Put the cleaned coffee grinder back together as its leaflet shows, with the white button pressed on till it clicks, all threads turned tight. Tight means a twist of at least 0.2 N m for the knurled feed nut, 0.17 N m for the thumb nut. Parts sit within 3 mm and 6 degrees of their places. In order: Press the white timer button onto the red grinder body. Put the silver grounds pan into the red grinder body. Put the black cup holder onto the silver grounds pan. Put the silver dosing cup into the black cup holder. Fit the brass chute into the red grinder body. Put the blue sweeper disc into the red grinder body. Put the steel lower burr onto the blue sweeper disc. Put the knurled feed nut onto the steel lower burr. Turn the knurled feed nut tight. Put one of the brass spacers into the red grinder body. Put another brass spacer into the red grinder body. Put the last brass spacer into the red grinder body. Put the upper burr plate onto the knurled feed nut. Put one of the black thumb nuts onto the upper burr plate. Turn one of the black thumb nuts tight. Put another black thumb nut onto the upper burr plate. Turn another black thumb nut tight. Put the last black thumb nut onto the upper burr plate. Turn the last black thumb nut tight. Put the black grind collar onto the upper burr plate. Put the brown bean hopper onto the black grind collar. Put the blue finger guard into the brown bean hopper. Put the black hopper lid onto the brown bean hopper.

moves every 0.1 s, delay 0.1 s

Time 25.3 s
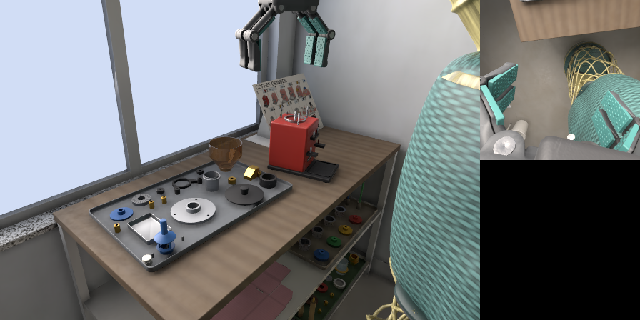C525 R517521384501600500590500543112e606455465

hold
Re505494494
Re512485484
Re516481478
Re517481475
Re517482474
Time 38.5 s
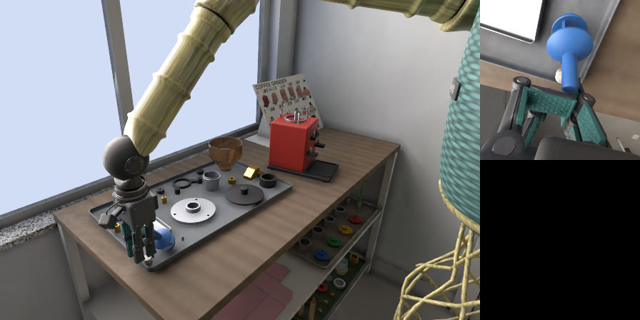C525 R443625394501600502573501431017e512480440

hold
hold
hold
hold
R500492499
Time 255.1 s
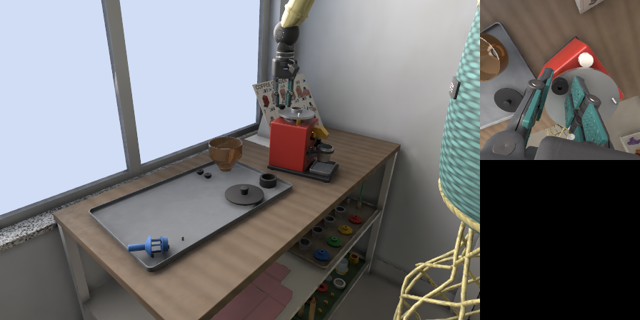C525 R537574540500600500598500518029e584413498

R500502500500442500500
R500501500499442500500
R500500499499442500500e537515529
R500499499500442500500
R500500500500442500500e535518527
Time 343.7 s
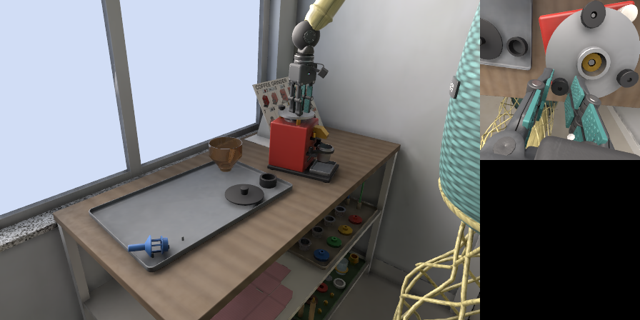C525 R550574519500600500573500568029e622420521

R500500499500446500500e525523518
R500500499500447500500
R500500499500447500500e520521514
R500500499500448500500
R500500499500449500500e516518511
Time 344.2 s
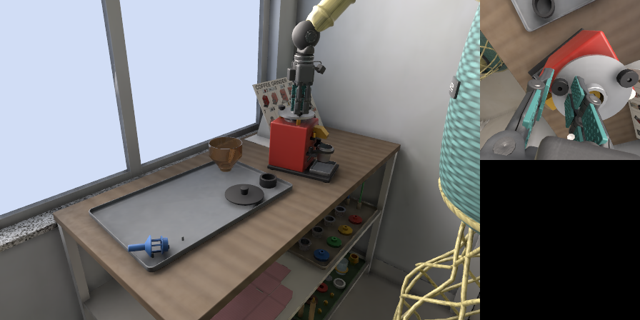C525 R550574519500600500479500598029e636433530

R500500499500449500500
R500500500500449500500e512516508
R499500500500449500500e512516508
R499500499500450500500e511515507
R500500499500450500500
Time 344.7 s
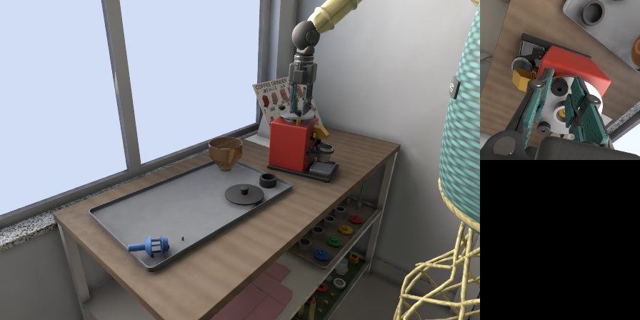C525 R550574519500600500407500537029e643442535

R500500499500449500500e509513506
R500499499500449500500
R500500499500449500500e508512505
R500500499500449500500
R500500499500450500500e507511504
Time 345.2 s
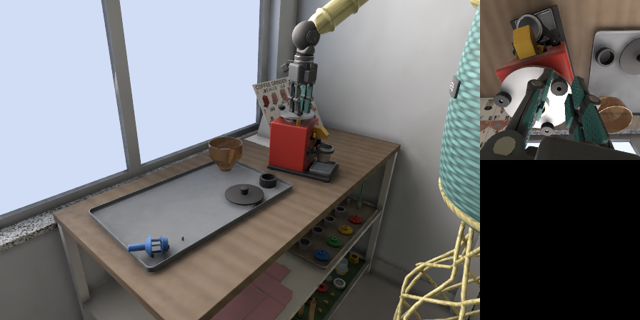C525 R550574519500600500417500444029e648448538

R500501500500450500500
R500503500500450500500e503509503
R499502499500464500500
hold
R500500499500497500500
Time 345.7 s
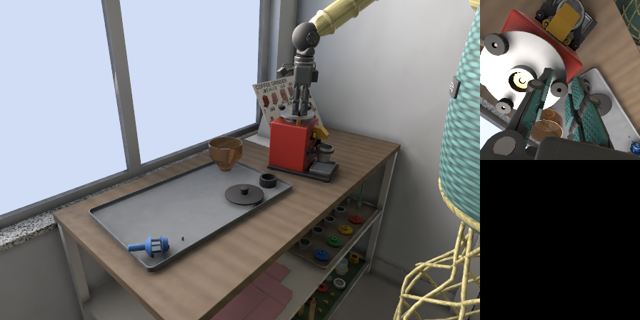C525 R550575519500600500490500400029e650453540

hold
hold
R500499500500501500483
hold
hold
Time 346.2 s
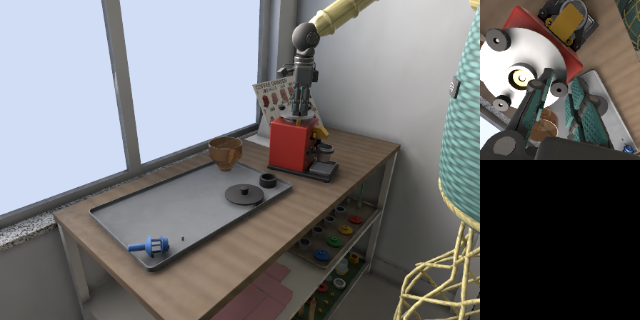C525 R550576519500600500493500400026e650453540

hold
hold
R500500499500515500500e499500500
R500500499500537500500e497497499
R500500499500548500500
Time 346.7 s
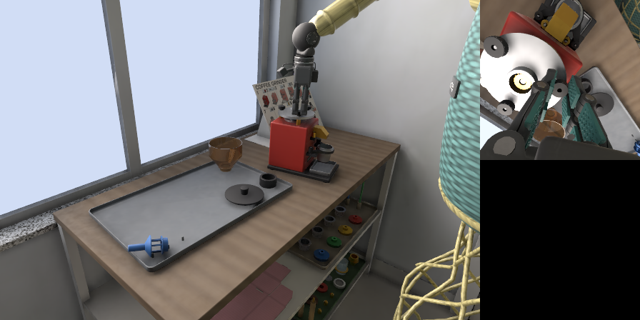C525 R550576519500600500475500403020e650453540

R500500498500550500500e495492497
R499500498500551500500
R500500499500551500500e493491496
R500500499500551500500e495492497
R500500499500551500500
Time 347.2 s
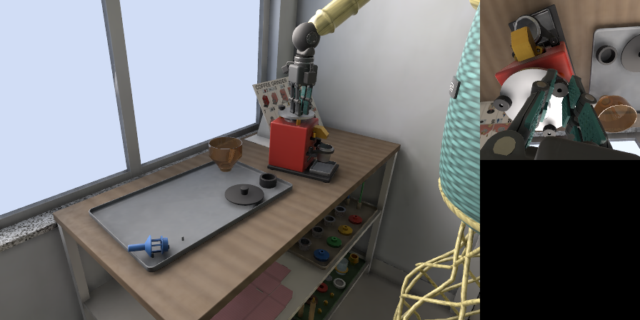C525 R550576519500600500406500465020e647448538

R499500499500550500500e490488495
R499500498500550500500
R499500498500551500500e491489495
R499500499500551500500
R500500499500551500500e489486493
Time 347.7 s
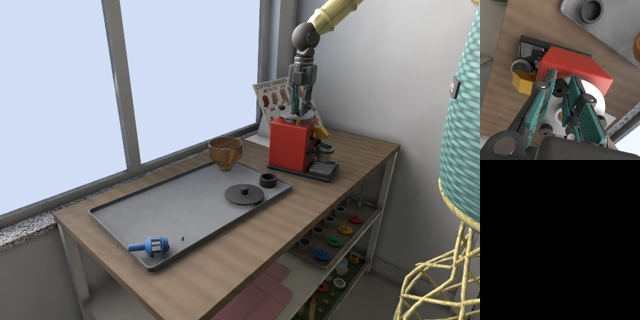C525 R550576519500600500419500558020e642442535

R500500499500551500500
R500500499500551500500e486484491
R499500499500552500500e484483490
R499500499500553500500e482482488
R499500499500553500500e480481486
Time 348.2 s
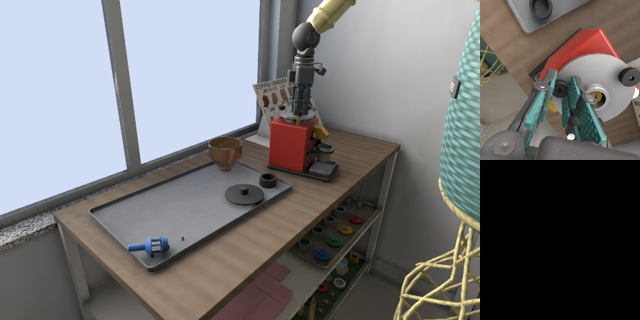C525 R550576519500600500504500600020e635433530

R500499499500554500500e478479484
R500499499500555500500e476479483
R500499499500556499500
R500499499500557499500e468477477
R500499499500558500500
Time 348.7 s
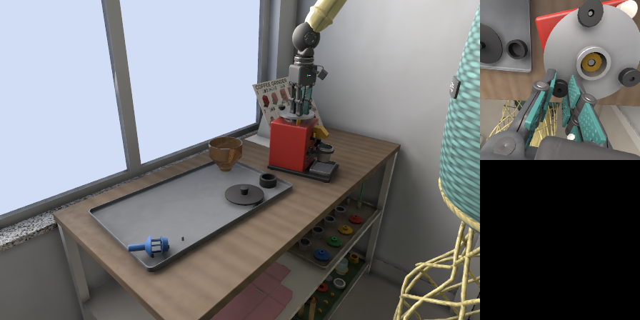C525 R550576519500600499589501547020e622421521

R500499499500558500500e464478472
R500498499501547499510e471484477
R500496499501524499509
R500495499500495499500
R501497500500465500500
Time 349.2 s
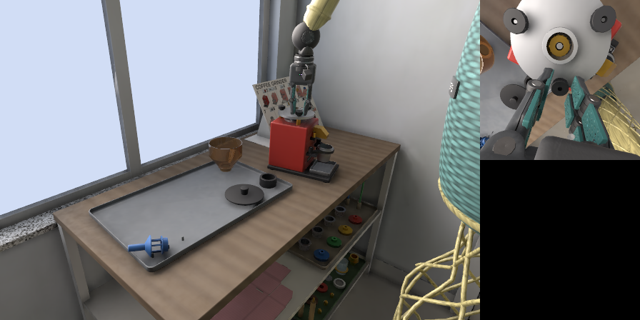C525 R550575519500600500596500474029e608412510

R501499501500447500500e533518525
R500500500500442500500e537524529
R499500500500442500500
R499500499500444500500e529524522
R499500499500445500500e528525521
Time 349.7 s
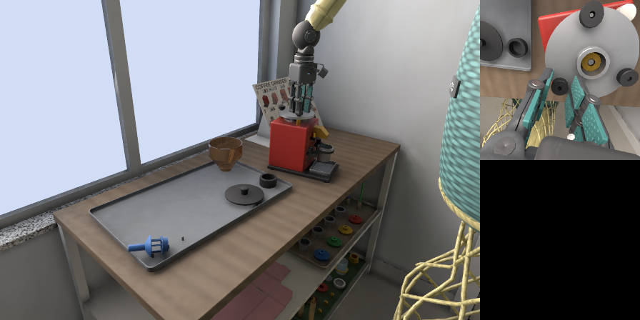C525 R550574519500600500574500567029e624421522

R500500499500446500500e524523518
R500500500500447500500e521521515
R500500499500447500500e518519512
R500500499500447500500e516519511
R500500499500448500500e515518510
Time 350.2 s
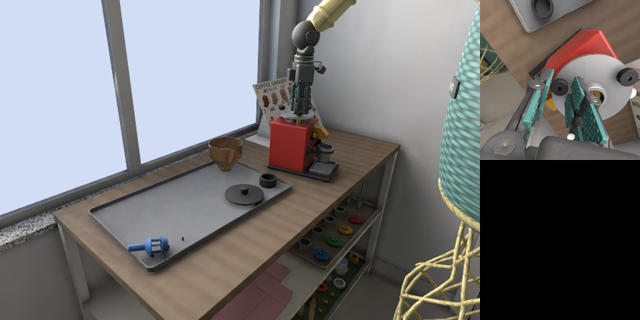C525 R550574519500600500481500598029e637433531

R500500499500449500500e513517509
R500500499500449500500e511515508
R499500499500449500500e510514507
R500500499500449500500e509514506
R500500499500450500500e509513506
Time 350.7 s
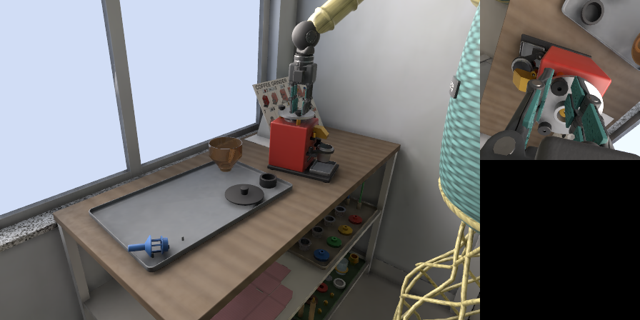C525 R550575519500600500408500539029e644442536

R500499499500450500500e508512505
R500500499500449500500
R500500499500449500500e507511504
R499499499500449500500
R500500500500450500500e506511504
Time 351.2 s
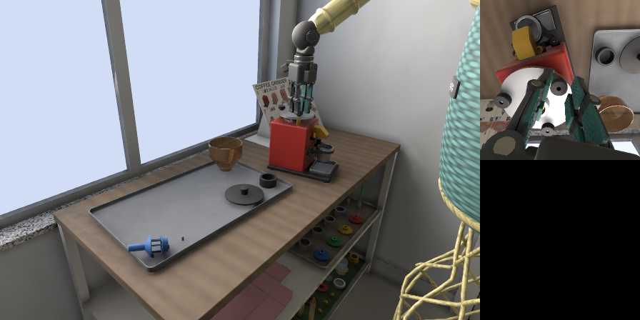C525 R550575519500600500416500446029e648449538

R500501500500450500500
R500503499500449500500e505510504
R500503499500454500500
R500502499500473500500
R499500499500491500500
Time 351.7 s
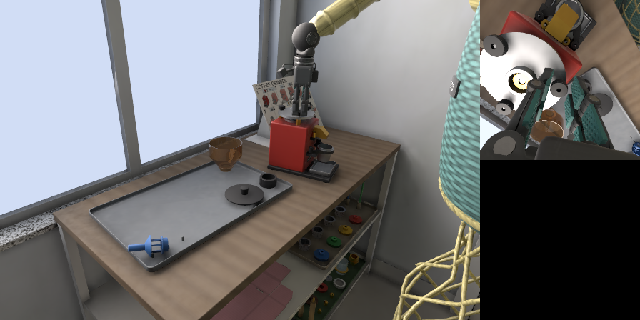C525 R550576519500600500490500401029e650454540

hold
hold
R500500500500501500483
hold
hold
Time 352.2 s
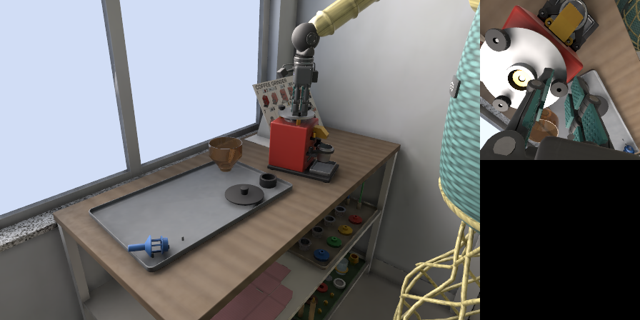C525 R550576519500600500492500400024e650454540

R500499499
R500499499500505500500e502502500
R500499499500523500500
R500499499500542500490e497495498
R500499499500550500500
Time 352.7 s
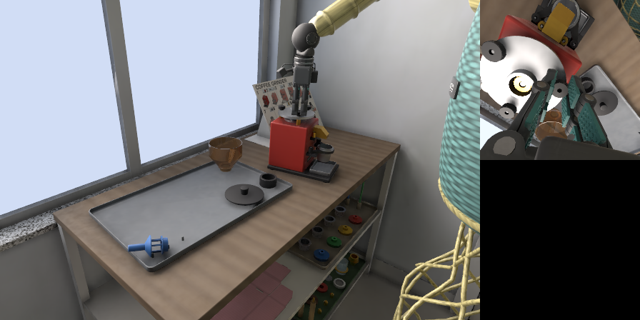C525 R550576519500600500469500405020e650454540

R500499499500551500500e496493498
R500499498500551500500
R500499498500550500500e495491497
R500499498500550500500e496493497
R500499498500551500500
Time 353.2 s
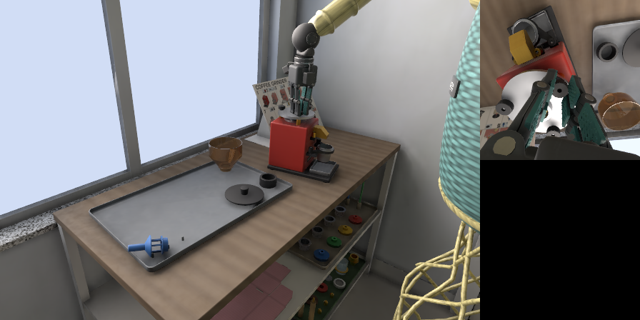C525 R550576519500600500407500463020e647449539

R500499498500551500500e491488495
R500499498500551500500e492489495
R500499498500551500500e491487494
R500499499500551500500e491488494
R499499498500551500500e489487494
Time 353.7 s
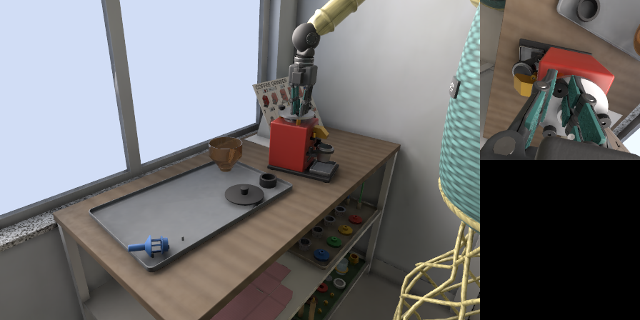C525 R550576519500600500423500564020e643443536

R499499499500551500500e487485492
R499499499500551500500e486484491
R499499499500551500500e486484491
R500499499500551500500e484483489
R500499499500552500500e482481487
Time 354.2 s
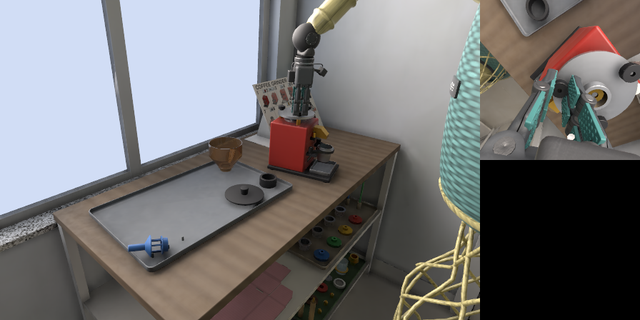C525 R550576519500600500500500600020e636435532

R499499499500553499500e479480486
R499499499500553499500e477480485
R500499499500554500500e476479483
R500499499500555500500e472477479
R500499499500556499500e469477477
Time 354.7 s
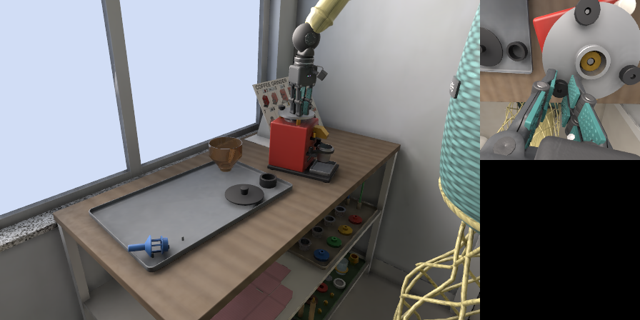C525 R550576519499600499590501543020e625424524

R500499499500557499500e466478474
R500497499501545499510e473482478
R500494499501521499509
R500493499500492500500
R501497500500463500500e523513517
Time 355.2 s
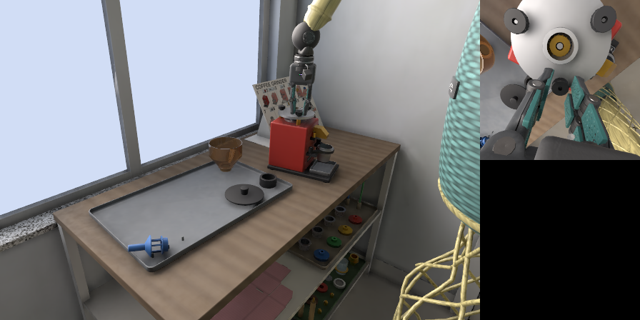C525 R550575519500600500597500474029e612414513

R501501501500447499500e531522525
R499501501500443500500
R499500500500445500500e529524522
R500499498500446500500e526523520
R500499498500447500500e522521516
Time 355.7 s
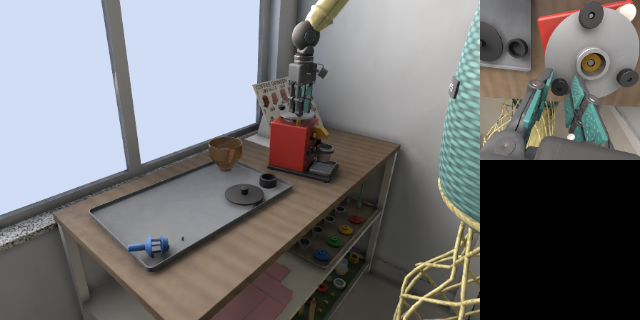C525 R550575519500600500581500558029e627424524

R500500499500447500500e520521514
R499501500500447500500e518521513
R499500500500448500500e516519511
R500500499500449500500e514517510
R500499498500449500500e513516509
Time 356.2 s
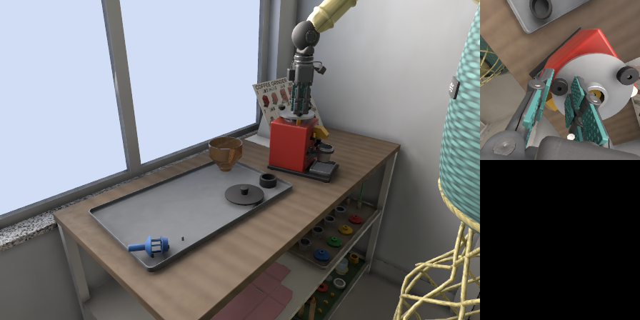C525 R550575519500600500494500600029e638436532

R500500499500449500500
R500500499500450500500e511514507
R500500500500450500500
R500500499500449500500e509513506
R500500499500449500500
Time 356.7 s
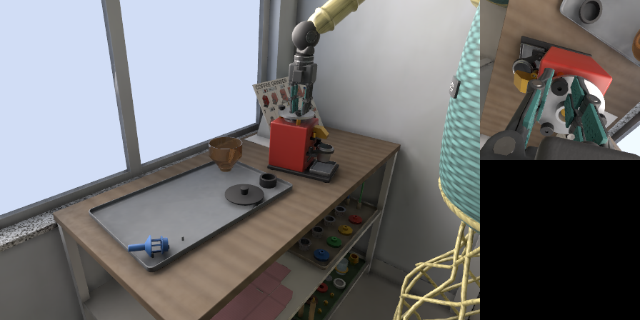C525 R550575519500600500410500543029e644444536

R500500499500449500500e509512505
R499499499500449500500
R500500499500450500500e507511504
R500500500500450500500
R500500500500449500500e506509503
